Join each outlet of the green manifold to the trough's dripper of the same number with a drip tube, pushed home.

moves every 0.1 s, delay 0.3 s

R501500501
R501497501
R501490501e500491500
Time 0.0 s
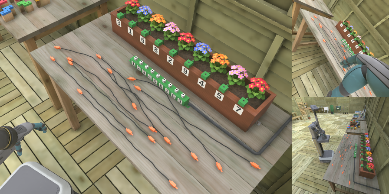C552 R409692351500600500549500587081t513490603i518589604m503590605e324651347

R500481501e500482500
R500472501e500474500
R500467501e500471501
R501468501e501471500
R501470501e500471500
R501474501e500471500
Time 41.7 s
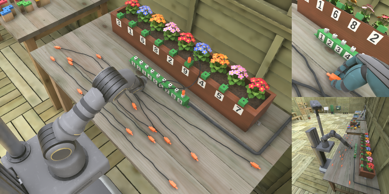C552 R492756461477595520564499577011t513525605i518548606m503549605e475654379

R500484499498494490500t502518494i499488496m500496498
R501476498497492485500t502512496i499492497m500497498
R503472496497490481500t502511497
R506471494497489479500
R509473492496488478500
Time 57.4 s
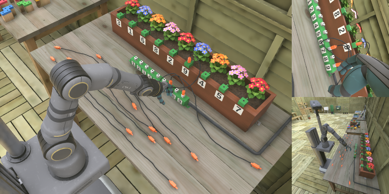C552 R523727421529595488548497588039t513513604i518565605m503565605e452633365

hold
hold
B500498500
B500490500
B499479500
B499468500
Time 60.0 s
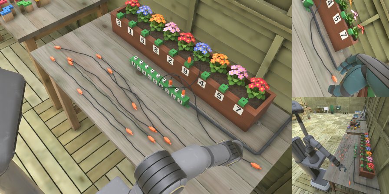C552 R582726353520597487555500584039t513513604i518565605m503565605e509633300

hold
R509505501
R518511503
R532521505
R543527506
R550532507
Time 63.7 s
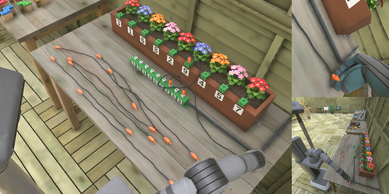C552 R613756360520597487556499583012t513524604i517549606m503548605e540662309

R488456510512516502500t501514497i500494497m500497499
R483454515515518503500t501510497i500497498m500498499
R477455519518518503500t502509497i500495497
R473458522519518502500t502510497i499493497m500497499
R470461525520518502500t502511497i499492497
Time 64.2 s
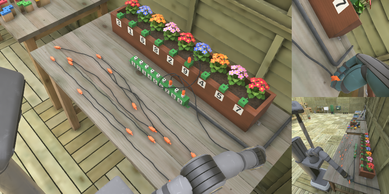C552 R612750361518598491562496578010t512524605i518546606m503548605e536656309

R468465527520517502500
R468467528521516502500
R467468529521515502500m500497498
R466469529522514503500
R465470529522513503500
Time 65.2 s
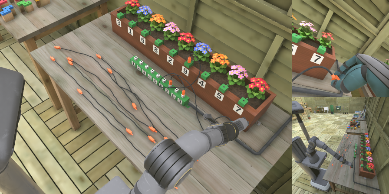C552 R587718383517590539591470530009t513526604i517547605m503547604e514638309

R487473538524509505500
R503478538525508505500
R522487535525508506500e526518514
R537495528525507506500t501513496i499491496m501496499
R548503520525506507500t501515496i499490496
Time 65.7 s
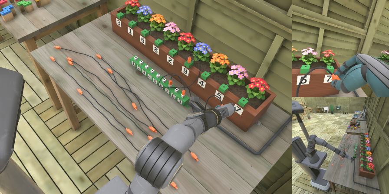C552 R576706397520574564595469507009t513526604i517547605m503547604e509636309

R552508515525505507500t502516495i500489496
R554511511525505508500m500496498
R550511509525504508500t502515495m500495498
R541510506524504508500
R529507503520503507500
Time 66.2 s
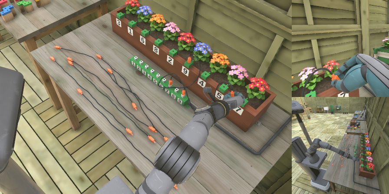C552 R588703410521551583597479489008t513526604i517547605m504548605e522645314

R516504501513502505500
Rt502511497i498492497m500496498
Rt502510497
hold
Ri499492497
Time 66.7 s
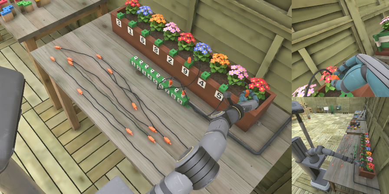C552 R603706413521528594598494480008t513526604i519546606m504548605e534658315

hold
hold
R500507499502500502500
R500517499505501504500
R500521499505501504500
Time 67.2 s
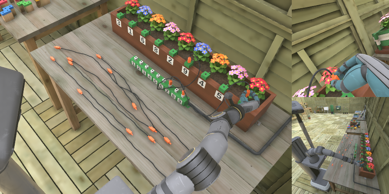C552 R604706413521525594598496479009t513526604i517546606m504547605e535659315

R500520500
R500515500
R500512500
R500509500
hold
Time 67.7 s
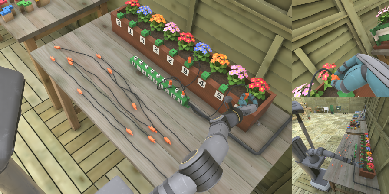C552 R604712413521522595598500478009t513526604i517547606m504547605e537663315

Rt501512496
Rt500514496i500490496m500496498
Rt500515495i499489495
Ri499489495
hold
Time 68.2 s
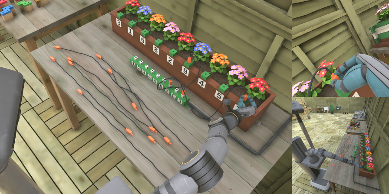C552 R604715413521521595598501478009t514526604i517547606m504547605e538665316

R500502500t500518493i500487494m500494497
R499504501499500496500t502527488i499481491m501491496
R499507501498500492500t502528487i498480490m501491495
R498510502497500491500t502529487i497480490m501490495
R498513502498500493500
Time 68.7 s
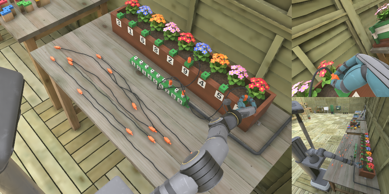C552 R604715413521521595598501478008t514526604i518547605m503547604e538665316

R498514502498500496500
R497516503498500497500
R496514504
R495514504t498527488i498478489
R494513505499499500500t499527487m499491495
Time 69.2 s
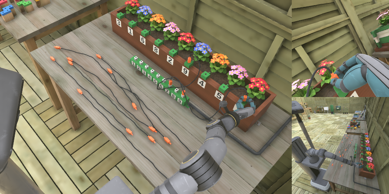C552 R603716413523521595597491478007t516527604i518547606m505547604e538667317

hold
R498506503499499503500
R502499501499499505500
R503497500500499509500
R503495499501499511500
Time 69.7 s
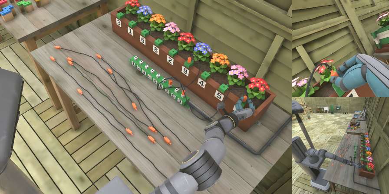C552 R603718413525520595597487477006t520530603i517549606m504549605e538669318

R503496499502500509500
hold
hold
R501498500500500501500
hold
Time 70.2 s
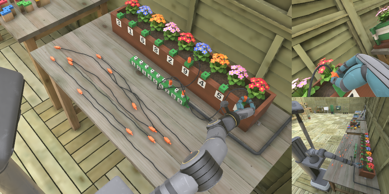C552 R603717413522522595598497479007t517529603i517549606m504549605e538666316

Rt501526487i499478489m500490495
Rt501521491i500483493m500492497
R501498499t500507498i500494498m500497499
Rt499500500i498501500m501501500
Rt500499500i497502500m501502500
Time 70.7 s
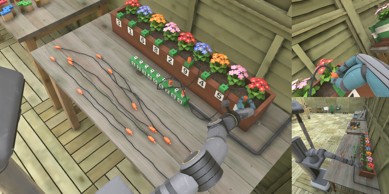C552 R603717413521522595598499478007t517529603i517548606m504548605e538666316

Ri499502500m500503500
Rt501499500i499503500m500503500
Rt500496500i499507500m500506500
Rt498489500i500512499m500511500
Rt497486500i501513499m500512500
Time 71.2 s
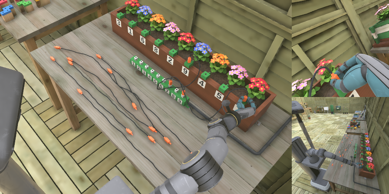C552 R604717413521522595598499478012t516526604i517550606m504550605e538666316

Rt497491500
Rt498497500m500505500
Rt499500500
hold
hold
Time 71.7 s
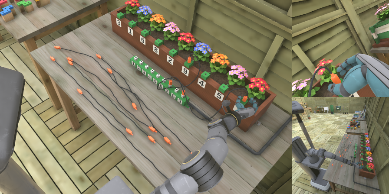C552 R604717413521522595598499478034t514515604i517562605m504562605e538666316

R500500499
hold
R499499497
R497496490
R493493480
R485489467498497500500
R476486457495494500500
R467483453491489499500
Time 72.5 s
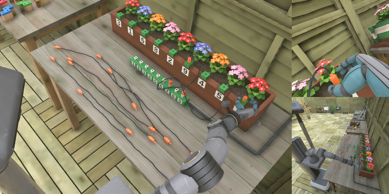C552 R603717412521522595598499478039t513513604i517565605m504565605e538665315

R460483454488485499500
R453485460486482498500
R447488468485481498500
R442494481484480497500
R439500494483480497500
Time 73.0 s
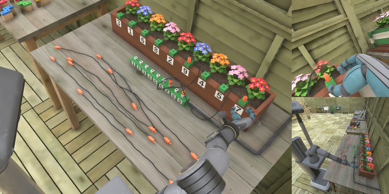C552 R592711395511530595599497490039t513513604i517565605m504565605e534650303

R438505508483481496500
R440509519483481495500
R443512528483481495500
R445513533483482495500
R447514536483482494500
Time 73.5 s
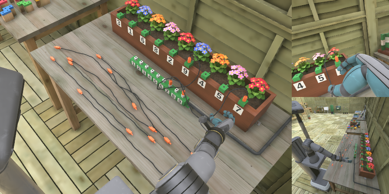C552 R568710390489550586598493517039t513513604i517565605m504565605e521638295

R447515537483483493500
R447515538482483493500
R447515538482484492500
R448515538482485492500
R448515537482486492500
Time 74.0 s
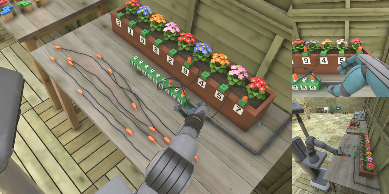C552 R546717403475570567590492542039t513513604i517565605m504565605e515636303

R449514536482487492500
R450512536483487491500
R457508531484488491500
R466505525484489491500
R478502516487492492500
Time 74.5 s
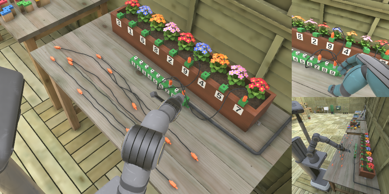C552 R526724416473587542580496560039t513513604i517565605m504565605e501638318

hold
hold
hold
hold
hold
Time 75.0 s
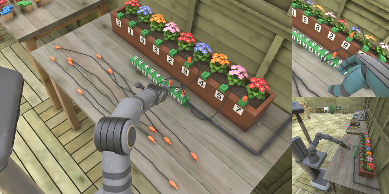C552 R514726424478595522572500570039t513513604i517565605m504565605e484644329

hold
hold
R501499499
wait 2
B500501500
B500507500
B500516500
R500500501 B500526499
B500535499
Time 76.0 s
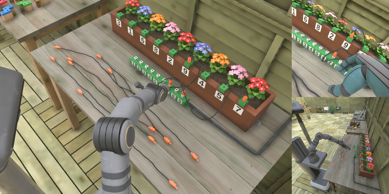C552 R514726424479595522571500570039t513513604i517565605m504565605e483644329

B500544499
B500551499
B501558499
B501563499
B500566499
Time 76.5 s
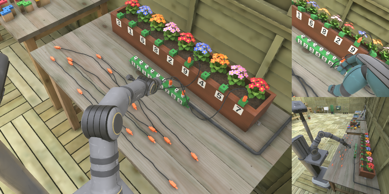C552 R505726435478595522572500570039t513513604i517565605m504565605e473644341

B500567499
B500568499
B500568499
B500565499
B501561499
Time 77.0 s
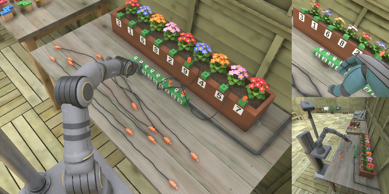C552 R482726460479595522572500570039t513513604i517565605m504565605e450644366

B501556499
B500549499
B500541499
B500532499
B500523500
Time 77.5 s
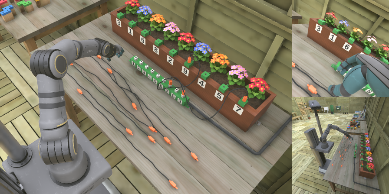C552 R461726484479595522572500569039t513513604i517565605m504565605e427644392

B500513500
hold
hold
hold
hold
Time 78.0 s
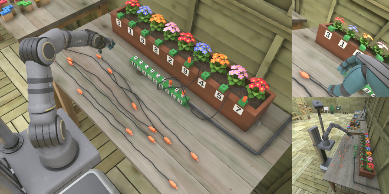C552 R449726497479595522572500569039t513513604i517565605m504565605e417644403

R497508505
R494517510
R489530519
R484540526
R482546530
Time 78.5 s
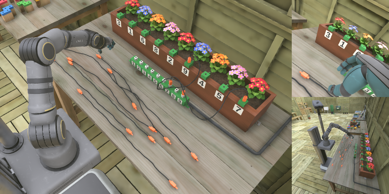C552 R449727498479595522572500569039t513513604i517565605m504565605e417644404

R481547529
R484539524
R488529518
R494517510
hold
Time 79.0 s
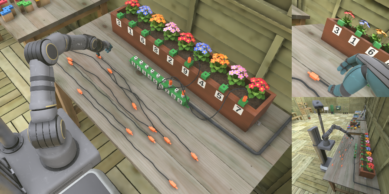C552 R443741507479595522572500569039t513513604i517565605m504565605e413657414

R500503501
hold
hold
hold
R494504507t500505500i500495500m500495500
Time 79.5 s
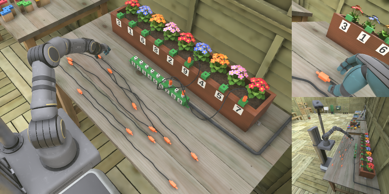C552 R440749512479595522572500569039t513513604i517565605m504565605e412664418

R488509514
R486514515t500505500i500495500m500495500
R488516512t500504500i500495500m500495500
R493515506t500504500i500495500m500495500
R497514503i500495500m500495500
Rt500504500i500495500m500495500
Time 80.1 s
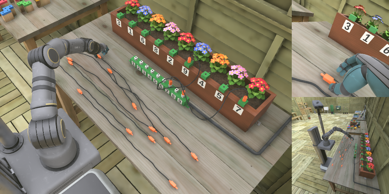C552 R437752515479595522572500569030t513518604i517561605m504560605e410669420

Rt499504500i500495500m500495500
R500504499t499504500i500495500m500496500
Rt500504500i500495500m500496500
Rt500504500i500495500m499496500
Rt500504500i500495500
